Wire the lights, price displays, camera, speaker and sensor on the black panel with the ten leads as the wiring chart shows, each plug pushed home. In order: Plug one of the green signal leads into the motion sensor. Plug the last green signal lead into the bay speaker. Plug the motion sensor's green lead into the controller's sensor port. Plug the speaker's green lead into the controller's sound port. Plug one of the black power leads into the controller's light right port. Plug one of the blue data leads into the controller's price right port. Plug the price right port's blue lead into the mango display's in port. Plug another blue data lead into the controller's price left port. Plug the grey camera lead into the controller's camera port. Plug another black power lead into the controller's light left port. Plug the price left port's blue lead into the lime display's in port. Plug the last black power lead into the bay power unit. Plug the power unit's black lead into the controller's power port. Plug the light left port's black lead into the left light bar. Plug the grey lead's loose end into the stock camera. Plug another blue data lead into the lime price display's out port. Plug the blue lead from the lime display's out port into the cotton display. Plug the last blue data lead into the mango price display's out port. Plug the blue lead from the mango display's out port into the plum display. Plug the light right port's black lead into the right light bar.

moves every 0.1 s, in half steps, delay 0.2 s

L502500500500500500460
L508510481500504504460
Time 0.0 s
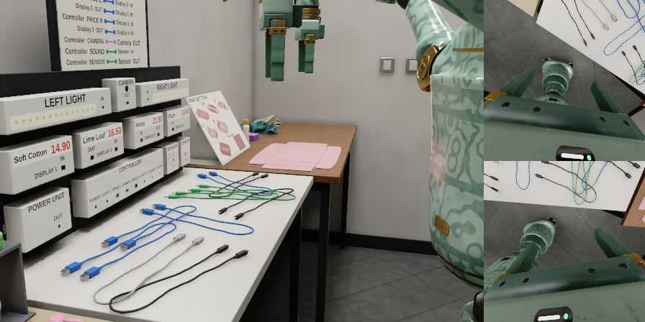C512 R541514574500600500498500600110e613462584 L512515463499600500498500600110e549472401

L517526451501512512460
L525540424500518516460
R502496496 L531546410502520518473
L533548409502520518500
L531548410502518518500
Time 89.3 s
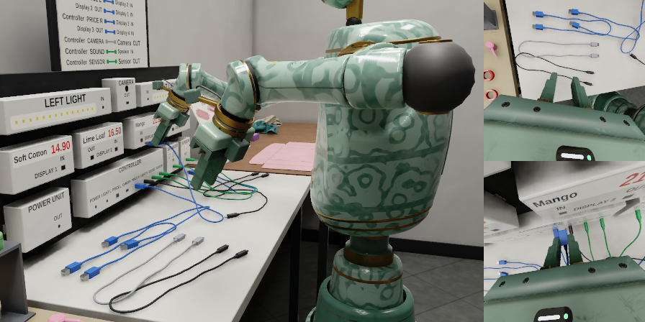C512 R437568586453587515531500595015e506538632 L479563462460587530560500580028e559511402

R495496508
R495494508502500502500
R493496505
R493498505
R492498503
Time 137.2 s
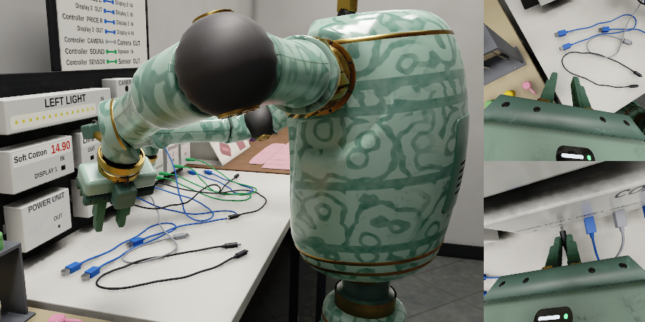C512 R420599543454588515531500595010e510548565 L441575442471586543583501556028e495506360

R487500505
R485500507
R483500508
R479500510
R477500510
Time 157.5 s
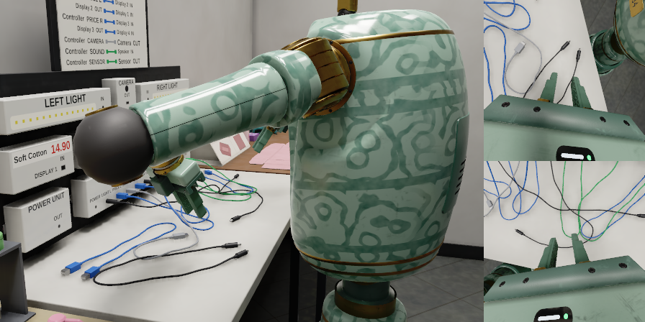C512 R512573597449586498493499600028e606511613 L476583482535586536571501430028e461530388

R514502505 L536522544500536500500
L536526542500536500500
L536532542500536500500
L534540539500534502500
R500498500 L532546539500530502500
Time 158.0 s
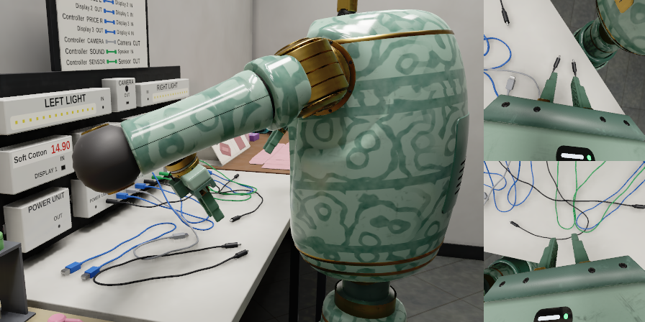C512 R518574599449586498493499600028e613502609 L487591495546586520539500408028e453540412

L527548531500520500500
L518546522502508500500
L511532511
L504512504
hold
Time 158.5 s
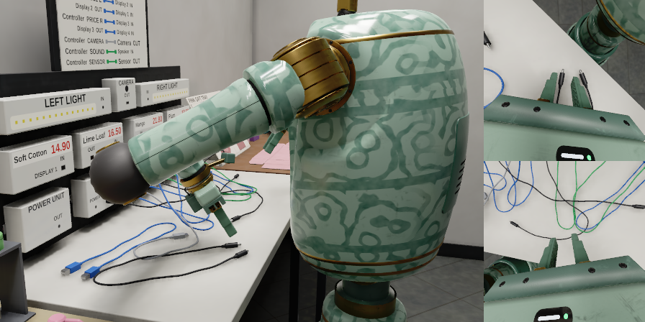C512 R518574599449586497493499600028e613502609 L493602502549587512524500403028e454548423

hold
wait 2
L500502500
L496506500500498500500
L494508499
L494508499500498500500
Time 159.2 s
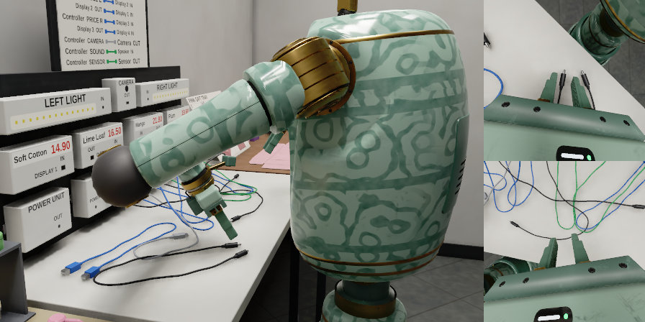C512 R518574599449586497493499600028e613502609 L493603503548587513525500403028e454549424

L496508500498496500500
L496510500
L500510500500500500500
L500510498
L500510498
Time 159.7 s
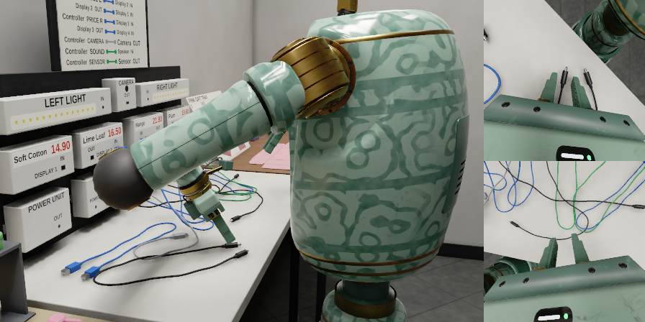C512 R518574599449586497493499600028e613502609 L492606503548587513527500404028e455550423

L500510500
L502510500
L500508500
L500508500
L500506500
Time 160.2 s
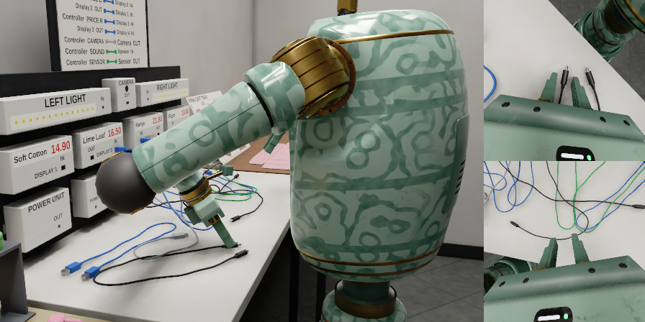C512 R518574599449586497493499600028e613502609 L492609502548587513527500404028e456551423

L502506500
L500506500
L500500500
hold
hold
hold
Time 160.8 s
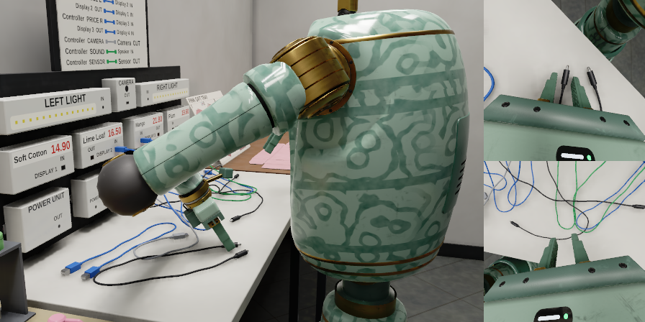C512 R518574599449586497493499600028e613502609 L492610503548587513527500404028e456552423

hold
hold
L500500498500500500472
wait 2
L502500500
hold
L502490500
L502474500
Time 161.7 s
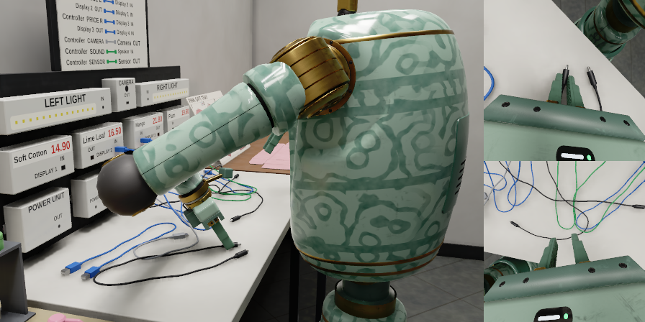C512 R518574599449586497493499600028e613502609 L492610502548587513527500404011e456552423

L500456500
L500446498
L500458498
hold
L500496500
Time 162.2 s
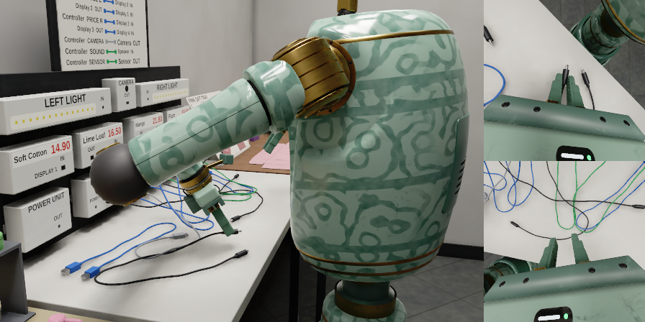C512 R518574599449586497493499600028e613502609 L492600502548587514527500404011e453547423

hold
hold
L494488499500492500500
L484472498500478500500
L476464496500468500500
L472464495500464500500
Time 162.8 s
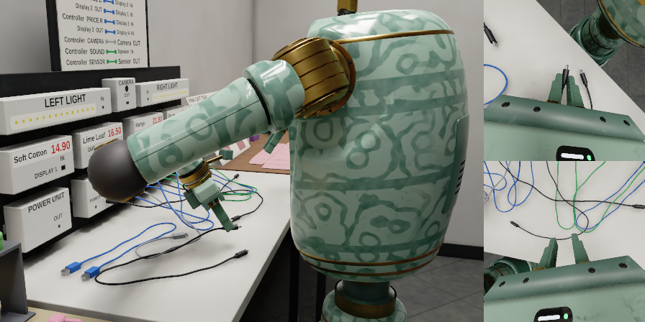C512 R518574599449586497493499600028e613502609 L491599502548587514529500404011e453546423

L470470497500462500500
L468474497500462500500
L466478495500460500500
L466482495500460500500
L466484495500462500500
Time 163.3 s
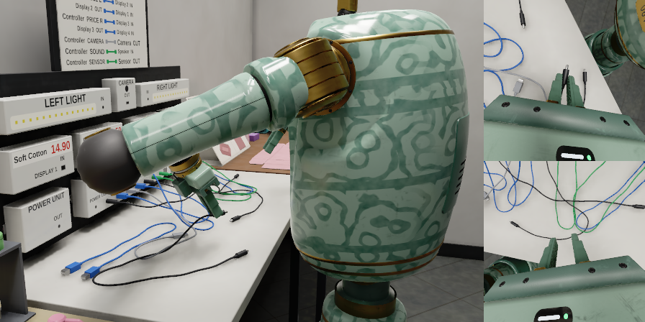C512 R518574599449586497493499600028e613502609 L484590502541587529558500419011e452540413

L464486497502462500500
L464488497502460500500
L466490495500460500500
L464492495500460502500
L464492497500462502500
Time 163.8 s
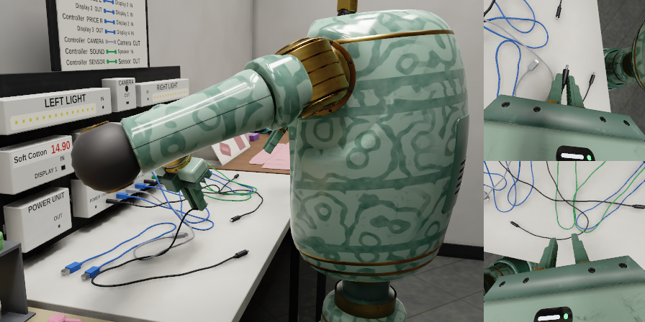C512 R518574599449586497493499600028e613502609 L474586501528586543584500445011e454537404

L464494497500462500500
L462494494500460500500
L462496494500460500500
L464498497500462500500
L462498496500462502500
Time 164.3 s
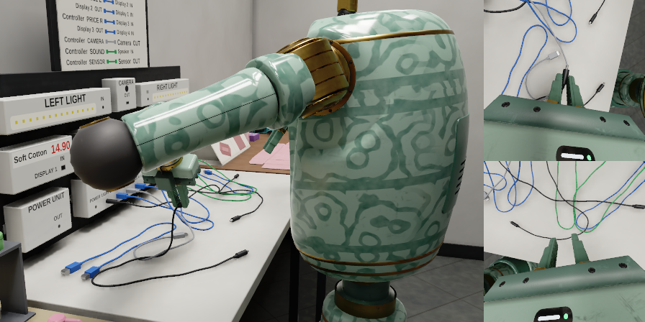C512 R518574599449586497493499600028e613502609 L463584499509586550598500482011e456535399

L462498494500460502500
L460500494500460500500
L460502494500462500500
L460502496500460502500
L460502496500460502500
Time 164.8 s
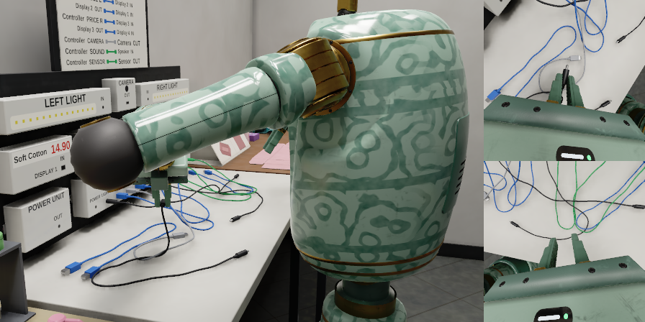C512 R518574599449586497493499600028e613502609 L454584498492586550599500515011e457535398

L460502496500460502500
L458504496500462500500
L458506496502462500500
L458506496502460502500
L456506494500460502500
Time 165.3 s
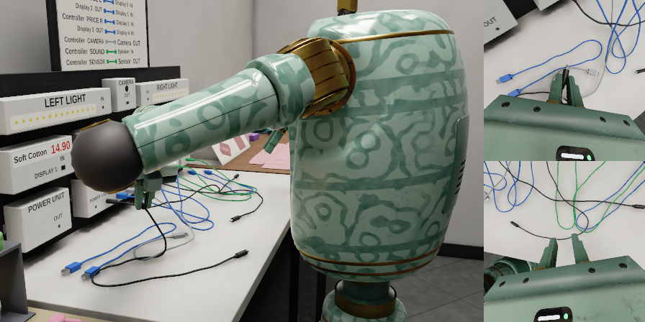C512 R518574599449586497493499600028e613502609 L443585497475586544587501549011e456536400

L456508496500462500500
L454510496500460500500
L454512496500460502500
L452514495500460502500
L450516497500462500500
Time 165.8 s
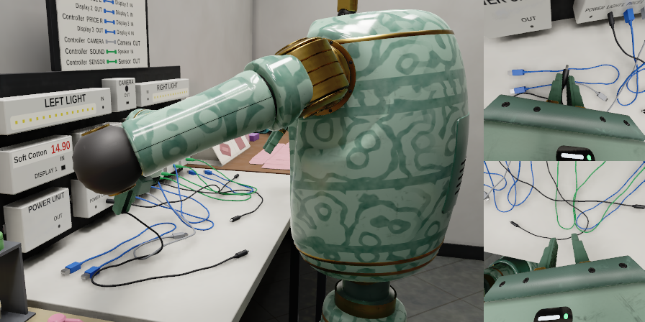C512 R518574599449586498493499600028e613502609 L431587496461586533564500577011e454539405

L448518497500462500500
L450520497500466502500
L450524497500474502500
L452528499
L464524499500496500500
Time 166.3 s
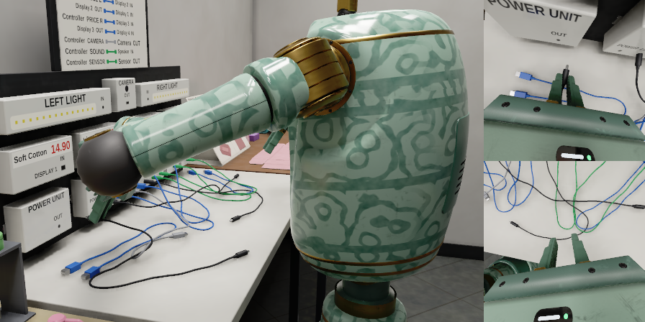C512 R518574599449586498493499600028e613502609 L418592495451586517533500594011e453542414

L484510498
hold
hold
L502500500
hold
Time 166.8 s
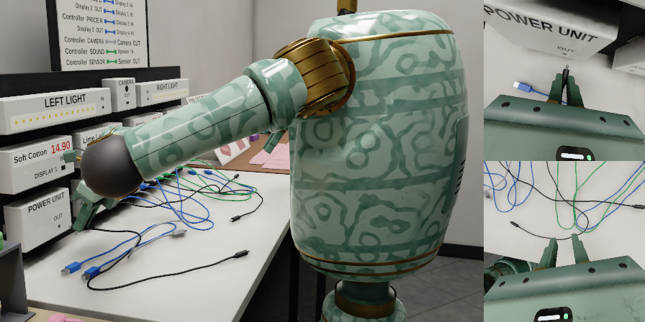C512 R518574599449586497493499600028e613502609 L410597495450586514527501596011e453543416

hold
L496498498
L492498495
L491496493
L490496495
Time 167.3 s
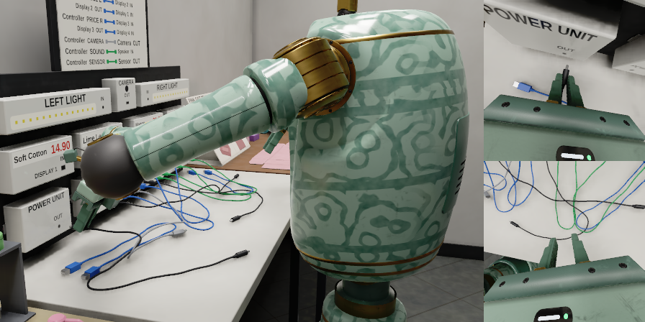C512 R518574599449586497493499600028e613502609 L410597495450586514528501596011e453543416

L490496495
L490498497
L488498497
L488498499
L490498503
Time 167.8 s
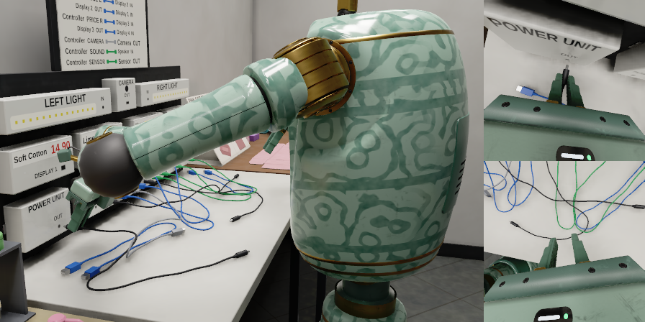C512 R518574599449586497493499600028e613502609 L407596494450586514528501596011e453543416

L490498503
L490498503
L488498503
L485498505502500500500
L484498504
